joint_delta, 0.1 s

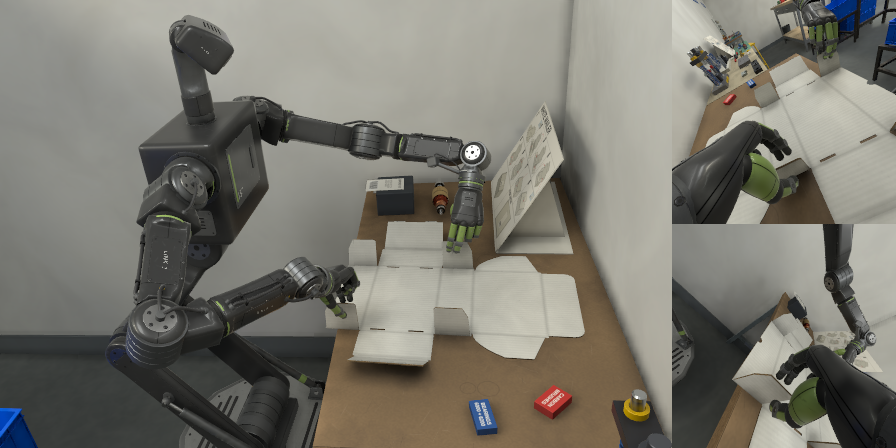R joints 34 70 -59 129 87 -37 -53, 332 -140 74, 27 20 -94, -2 98 20, 30, tips 15 24 124, 24 69 126, 6 69 126, -10 40 66, -22 39 59. L joints 68 20 -59 43 98 -87 -68, 558 130 75, -21 -1 -98, -3 100 0, 30, tips 15 -24 125, 23 -69 126, 6 -69 125, -10 -40 66, -22 -39 60. Torso joints 387. Base. Camera 627 -1203 884, -23 85 -48, 97 20 -11

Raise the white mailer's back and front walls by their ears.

R501498500500497499503490t500505500i500492499m500494500r500500499l501500500 L499500500502500501501491t500495500i500506500m500505500r500500500l500500499 B500500500
